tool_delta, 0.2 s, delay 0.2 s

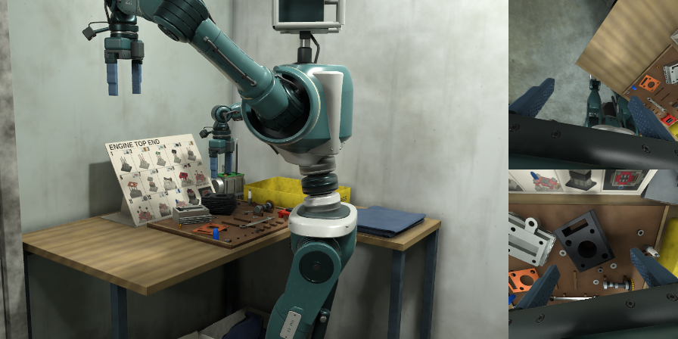R -112 355 1906, 1 100 0, 40 0 92, 106. L -312 47 1325, 0 100 0, 24 0 97, 110. Base. Camera 1330, 0 18 98, 100 -2 0

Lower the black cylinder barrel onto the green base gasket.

R495486553500500474500 L500500500 B500500500
